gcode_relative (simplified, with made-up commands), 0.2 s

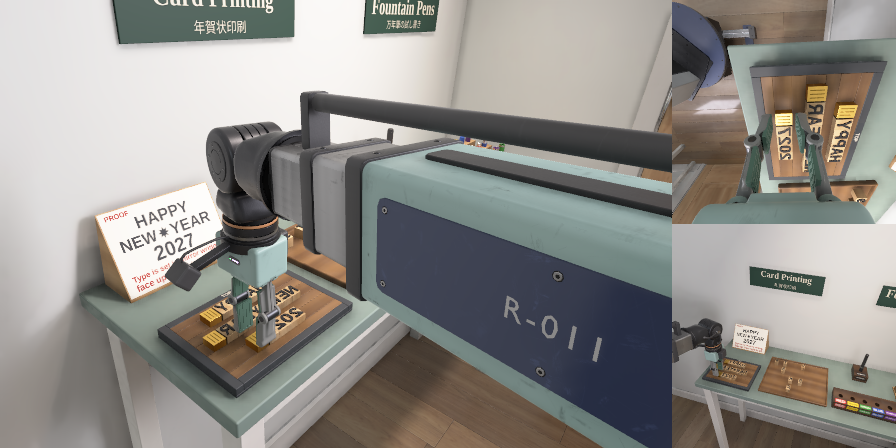R 327 -469 49, 0 0 -100, 71 -71 0, 30. Base. Camera 294 6 434, -12 -89 -44, -99 11 5

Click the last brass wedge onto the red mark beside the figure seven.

G91 G1 X2.6 Y-8.3 Z38.6 A0.0 B0.0 C0.0 S70.0
